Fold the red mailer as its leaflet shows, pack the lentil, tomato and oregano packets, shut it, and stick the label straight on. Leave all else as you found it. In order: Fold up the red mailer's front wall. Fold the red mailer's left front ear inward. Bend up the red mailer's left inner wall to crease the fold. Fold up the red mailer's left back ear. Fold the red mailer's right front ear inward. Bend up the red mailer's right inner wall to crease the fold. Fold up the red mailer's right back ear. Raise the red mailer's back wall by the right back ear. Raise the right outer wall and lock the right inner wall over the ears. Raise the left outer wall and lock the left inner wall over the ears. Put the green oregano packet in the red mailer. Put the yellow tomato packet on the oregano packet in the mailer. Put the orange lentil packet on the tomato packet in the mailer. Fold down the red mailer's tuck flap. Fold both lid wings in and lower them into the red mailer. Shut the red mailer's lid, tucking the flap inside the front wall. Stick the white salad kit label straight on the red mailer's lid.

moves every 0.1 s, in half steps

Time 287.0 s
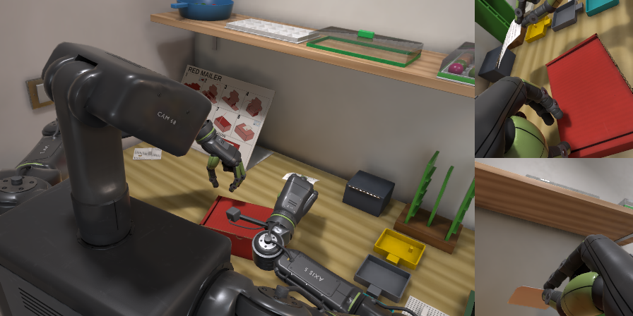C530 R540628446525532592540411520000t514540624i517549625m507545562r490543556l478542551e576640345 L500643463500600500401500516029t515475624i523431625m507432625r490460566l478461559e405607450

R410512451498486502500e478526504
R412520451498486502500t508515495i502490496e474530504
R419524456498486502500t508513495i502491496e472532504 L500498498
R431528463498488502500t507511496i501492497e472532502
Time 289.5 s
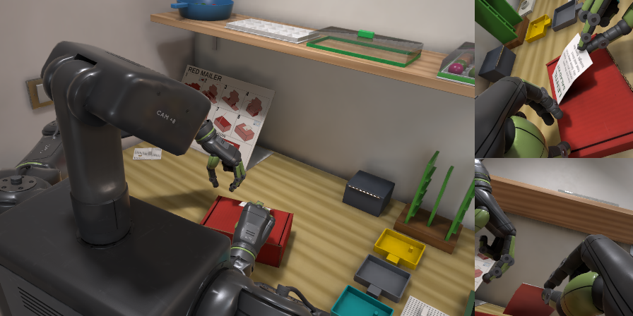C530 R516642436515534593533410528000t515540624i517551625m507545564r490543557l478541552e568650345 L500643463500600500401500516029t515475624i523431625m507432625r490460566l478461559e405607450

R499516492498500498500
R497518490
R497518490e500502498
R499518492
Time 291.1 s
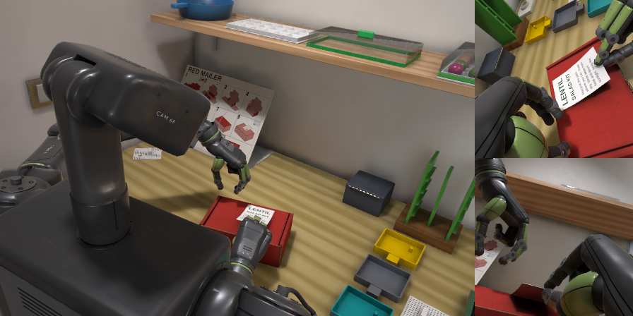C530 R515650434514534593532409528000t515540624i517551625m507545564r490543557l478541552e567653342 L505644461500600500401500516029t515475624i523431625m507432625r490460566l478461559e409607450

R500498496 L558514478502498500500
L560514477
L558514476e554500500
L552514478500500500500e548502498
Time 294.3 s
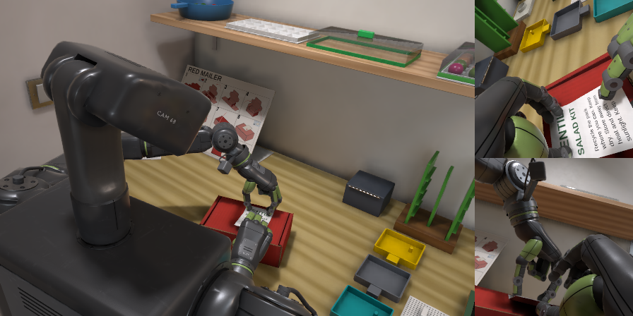C530 R515650434514534593532409528017t515522624i516566625m507543574r490541564l479538558e567653342 L525655455502600500401502515036t514479625i524427626m507429626r490460566l479461559e426612450

R498498496t501503501 L490522497500500504500t500496499i500504499m500501500
Rt500504501r500500502l500501501 L488524497t501497500
Rt499504500 L490524497500500506500t501497500m500502500
R498498500t499503500
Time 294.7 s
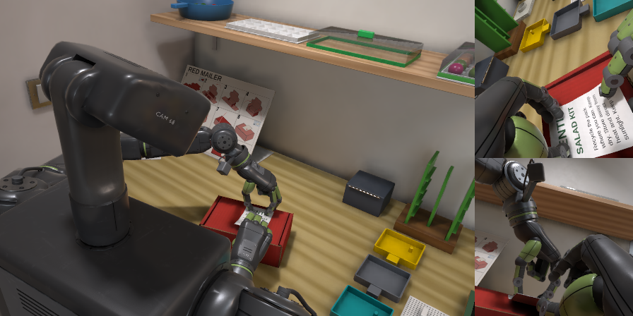C530 R515650433514534593532409528013t516527624i516566625m507543574r490541566l479539559e567653342 L524655455502600501401502515031t514476624i524431625m507428625r490460566l479461559e426613450

R498494498 Lt502498500m500504500
R496492494 Lm499505501
R497492490 Lt502497500
R495492488 Lm499505501
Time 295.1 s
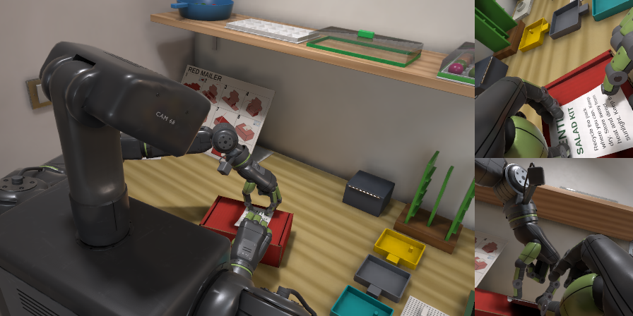C530 R515649432514534593532409528012t515528624i516566625m507543574r490541566l479539560e567653341 L525655454502600501401502516031t514476624i524431625m506429625r490460566l479461559e426612450

R493492485 Lt503497500m500505500
R491496481 Lt503496500m500505500
R492500475 Lm500505500
R490502473 Lt503497500
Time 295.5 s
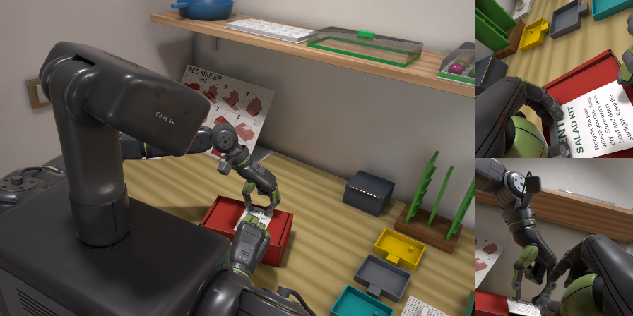C530 R513648428514534593532409528011t515528624i516566625m507543574r490541566l479539560e567654339 L524655455501600501401501515028t514475624i524431625m506433625r490460566l479461559e426612450

R490504471 Lt503497500m500502501
R492504475e499504492
R493502483e500500496 Lt504498500m500500501
R497500492e500500498 Lm501499501
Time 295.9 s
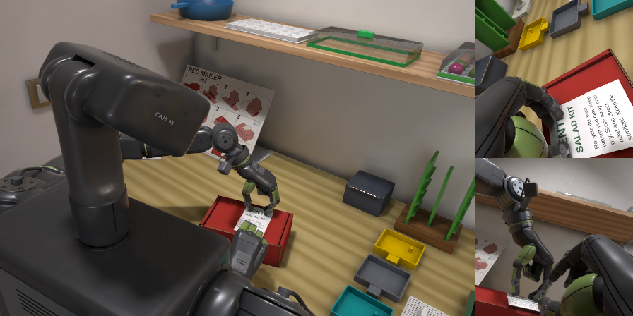C530 R512649423514534593532409528011t515528624i516566625m507543574r490541566l479539560e566655337 L524655455501600501401501515026t514474624i524431625m506434625r490460566l479461559e426612450

Lm501498501
Lt504498501i499500501
Lm500497502
Lt504499501m500496502
hold
Lt504500500i499501500m500496501
Lm500495501
R498500500 Lt504501500
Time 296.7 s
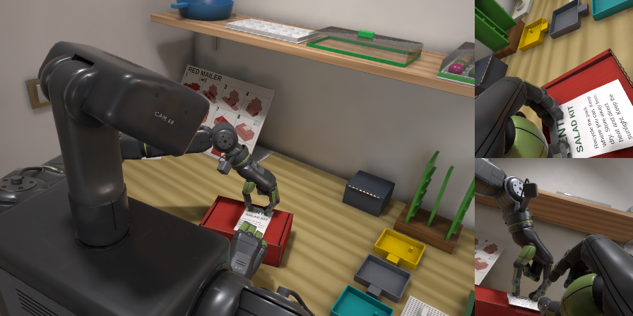C530 R511650422514534593532409528011t515528624i516566625m507543574r490541566l479539560e566655337 L524655455501600501401501515026t514474625i523431626m506433625r490460566l479461559e426612450

Lt505501500m500495501
R500500500
Lm500495502
R502500500498502500500 Li501500500
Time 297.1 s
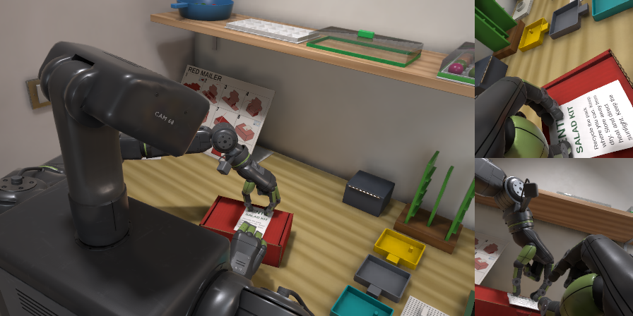C530 R511650422514534593532409528011t515528624i516566625m507543574r490541566l479539560e566655337 L524655455501600500401501515028t516475624i523432626m506432625r490460566l479461559e426612450

R502504502494504500500
R502508504488508497500
R501516508480512496500 Lt501501500m501495502
R503520510476514496500
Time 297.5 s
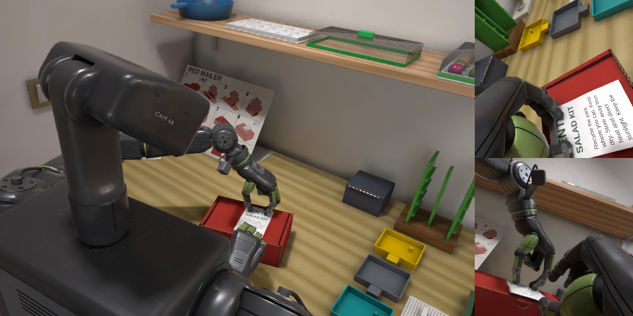C530 R512653424521544588532412536011t515528624i516566625m507543574r490541566l479539560e564657338 L524655455501600501401501515028t517475624i524432625m506432625r490460566l479461559e426612450

R505522512476514496500 Lt500501500
R505524512480512496500 Li500499500
R505520514 Lt499501500m500494502
R505514514496502500500
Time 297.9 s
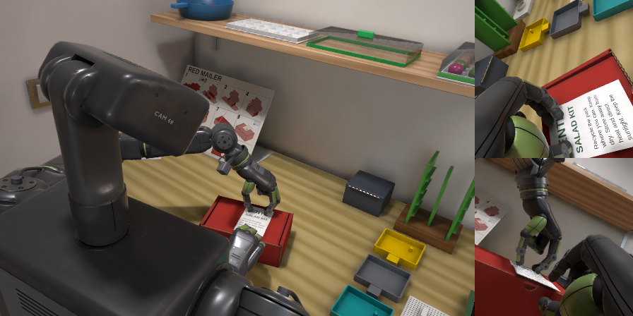C530 R513658426528553580533416543011t515528624i516566625m507543574r490541566l479539560e561659341 L524655455502600501401502515028t517475624i524432625m506432625r490460566l479461559e426613450

R505508510 Lt498501500
R504502506
Lt498501501
Lt497501501
hold
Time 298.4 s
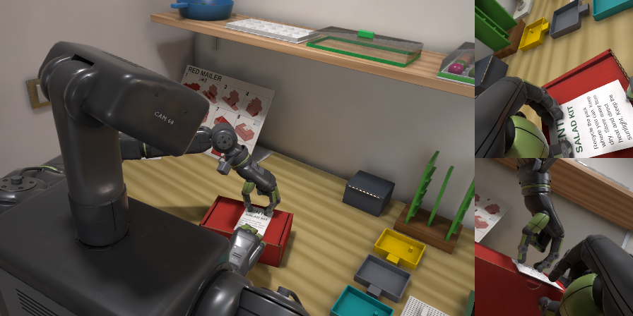C530 R514659428528553580534417544011t515528624i516566625m507543574r490541566l479539560e560659341 L524655455501600501401501515028t517474624i524431625m506431625r490460566l479461559e426613450

hold
L496522498t496502501
L494518498m501494503
L494514496
L493512491t495503500m501495503
L491512483t495504500
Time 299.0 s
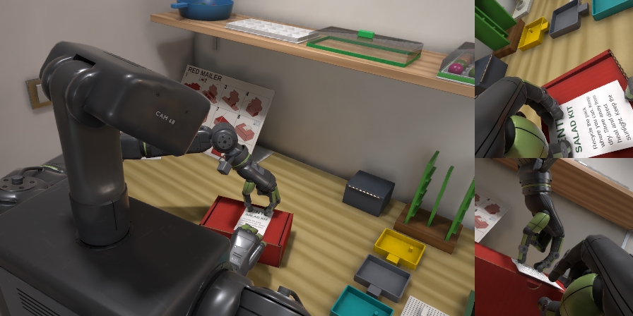C530 R514659428528553580534417544011t515528624i516566625m507543574r490541566l479539560e560659341 L524655454501600501401501515028t515474625i524431625m506430625r490460566l479461559e425612450

L488512475
L486512469
L487512467t501502500m501496502
L487512467t502500500m501497502
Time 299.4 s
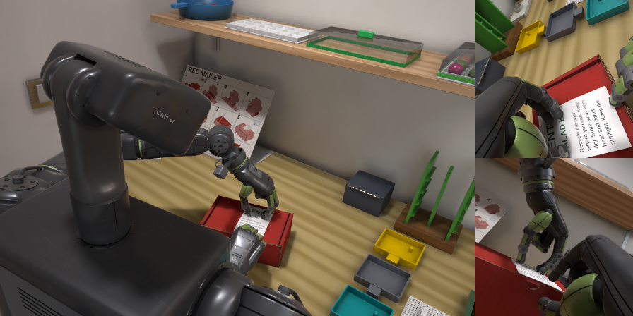C530 R514659428528553580534417544011t515528624i516566625m507543574r490541566l479539560e560659341 L522655450501600501401501515031t511477625i524431625m506429626r490460566l479461559e423613450

L486514469t504500500
L486514469
L486514469t505500500m500499501
L487514467t504499500
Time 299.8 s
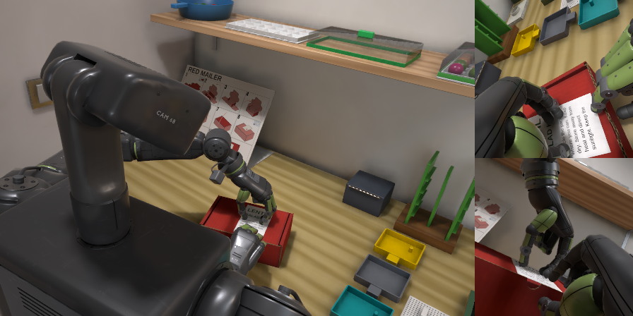C530 R514659428528553580534417544011t515528624i516566625m507543574r490541566l479539560e560659341 L520655444502600501401501515031t514477625i524431625m506429626r490460566l479461559e420613450

L487514467m501499501
L486512469t500499500m501499501
L486512469
L488512469
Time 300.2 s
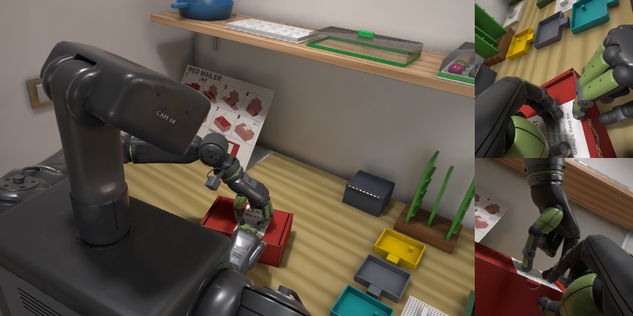C530 R514659428528553580534417544011t515528624i516566625m507543574r490541566l479539560e560659341 L518656439501600501401501515029t515475624i524431625m506431625r490460566l479461559e419613450

L488512471
L488514473
L490512477
L491512483t501500500
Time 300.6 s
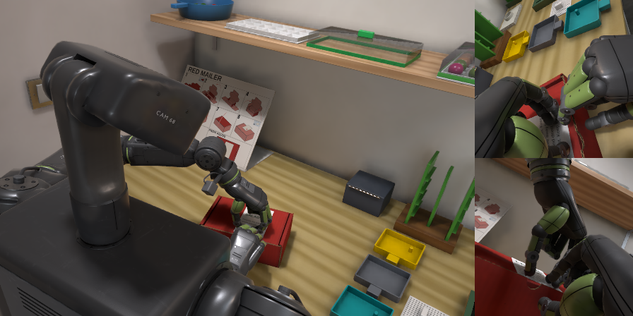C530 R514659428528553580534417544011t515528624i516566625m507543574r490541566l479539560e560659341 L517656434501600501401501515028t514475624i524431625m506432625r490460566l479461559e418614450

L493514489i500501500
hold
Lt502500500
hold
Lm501497502
Lt502501501
R500498496t500489500i500511500 L494510496t502512501i500489500m501486502
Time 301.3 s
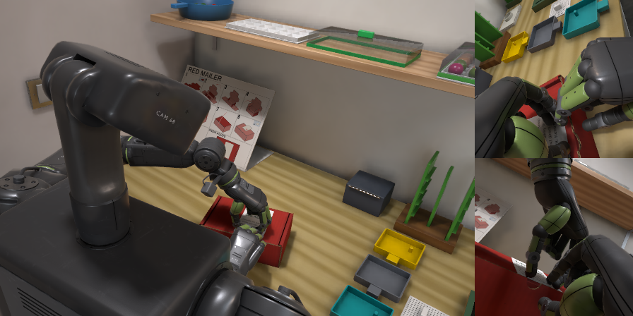C530 R514659428528553580534417544011t515528624i516566625m507543574r490541566l479539560e560659341 L517656434502600501401501515028t515475624i524432625m506432625r490460566l479461559e417614450

R499496492t500478500i500522500e502498504 L496502496t502525500i500476500m501473501
R501490484498502500500t500479500e508494501 L498490500t501528499i500474499m501469500
R516478475492500501500 L500470504t499516499i500483499m500472499
R539464469486500505500 L495456510500498500500t498501499i500499499m499490498
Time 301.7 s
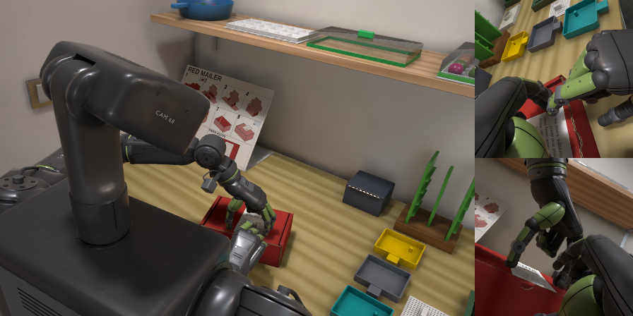C530 R514657426528554579534417545041t515508625i515586625m507543574r490541566l479539560e563657340 L516654434500600500401500515076t517498624i524408625m507406626r490460566l479461559e418612450

R567454469477500508500 L477456516500492498500t499495500i500505500m499506499
R584446482471498510500e574432472 L452460526500486494500m499511501
R591440513469496510500e579410484 L429466535501480492500i500503501m500510501
R594440529469494508500e574400482 L414472543501474492500
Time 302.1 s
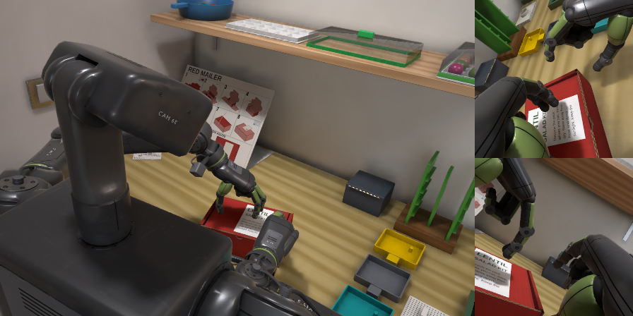C530 R530648421523569568538429559045t515505624i515587625m507543574r490541566l479539560e577644335 L510646439503600500400503508071t515495624i524411625m506408625r490460566l479461559e406609450

R591442517471492508500e567398463 L408474547501472492500
R580446500475492508500 L408476543501472492500
R559458493481494507500 L409474541501472492500
R537474495488496505500 L411474541503472492500
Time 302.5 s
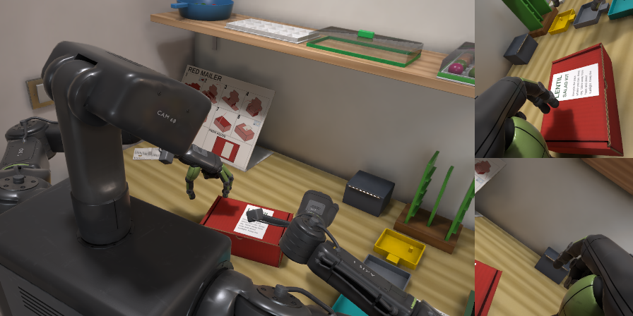C530 R549636424515583554538445575045t515505624i515587625m507543574r490541566l479539560e588625326 L488640451510599502402510484068t515495624i524412626m507412625r490460566l479461559e384607444

R516488499 L412476543501474492500
L421478540501476492500
L440482529500482494500
L465488515500490496500
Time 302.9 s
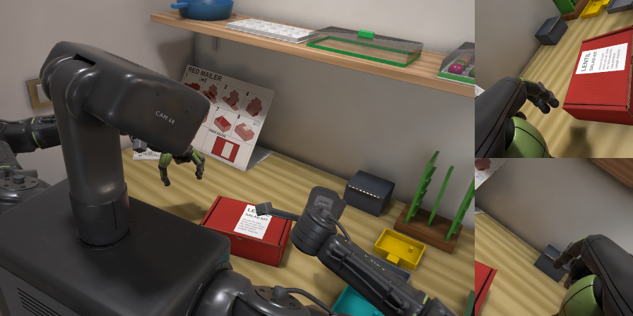C530 R551635424513585552538447576045t515505624i515587625m507543574r490541566l479539560e589623325 L472635459516599505407516467068t515495624i524412626m507412625r490460566l479461559e368604434

L486494505
hold
hold
hold
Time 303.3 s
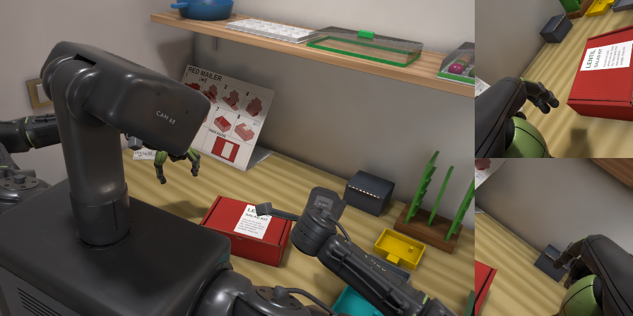C530 R551635424513585552538448576045t515505624i515587625m507543574r490541566l479539560e589623325 L470635460516599505407517466068t515495624i524412626m507412625r490460566l479461559e367604433

hold
hold
R498498496
R498498494
hold
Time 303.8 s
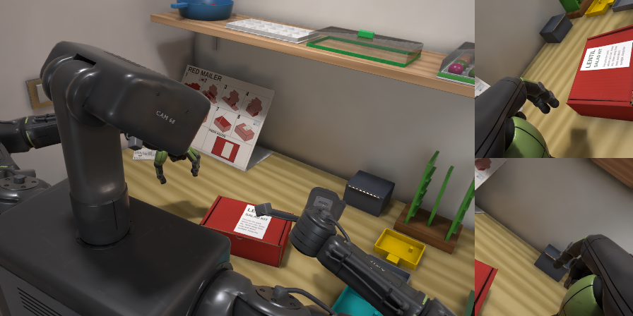C530 R551635423513585552538448576045t515505624i515587625m507543574r490541566l479539560e589623325 L470635460516599505407517466068t515495624i524412626m507412625r490460566l479461559e367604433

L500498498500498500500
hold
hold
L498498498
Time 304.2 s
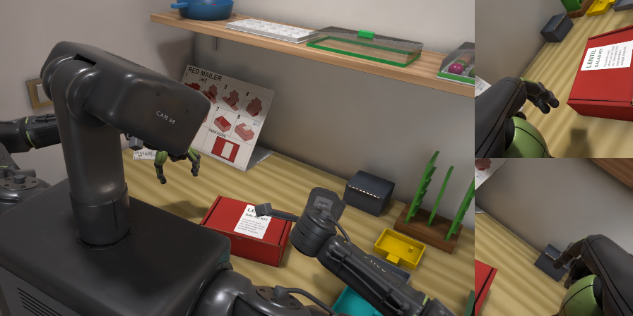C530 R551635423513585552538448576045t515505624i515587625m507543574r490541566l479539560e589623325 L470635460516599505408517465068t515495624i524412626m507412625r490460566l479461559e367604433

hold
hold
hold
hold
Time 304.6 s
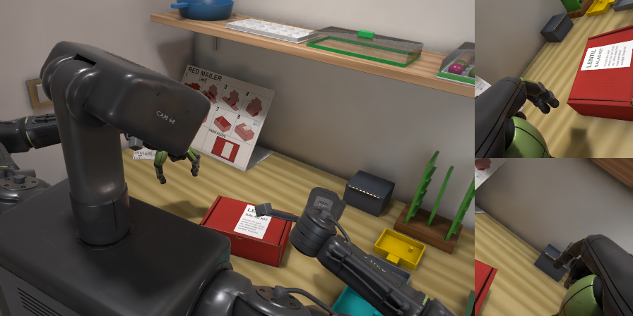C530 R551635423513585552538447576045t515505624i515587625m507543574r490541566l479539560e589623325 L470635460516599505408517465068t515495624i524412626m507412625r490460566l479461559e367604433

hold
hold
hold
hold
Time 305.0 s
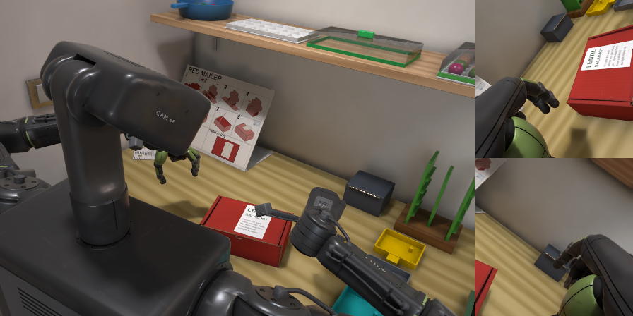C530 R551635423513585552538447576045t515505624i515587625m507543574r490541566l479539560e589623325 L470635460516599505408517465068t515495624i524412626m507412625r490460566l479461559e367604433

done
